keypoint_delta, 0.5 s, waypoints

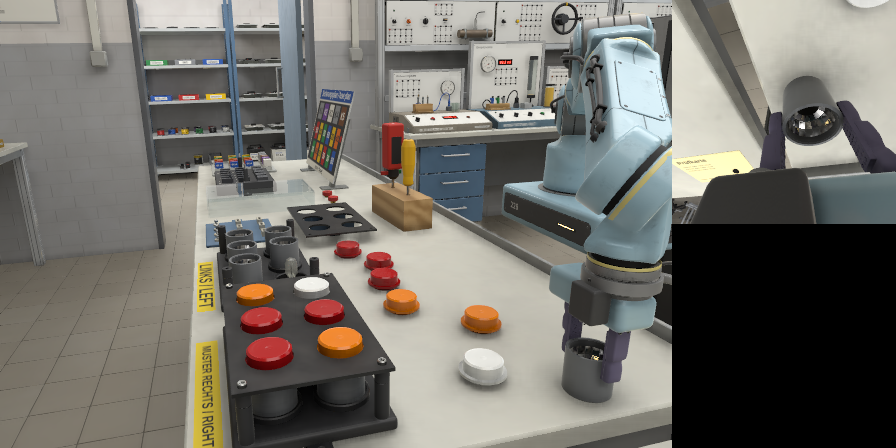R 271 292 454, -1 100 0, -24 0 97, 48. Base. Camera 335, -1 28 96, 100 3 0

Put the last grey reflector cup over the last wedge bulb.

R456458535497501509502500494 B500500500
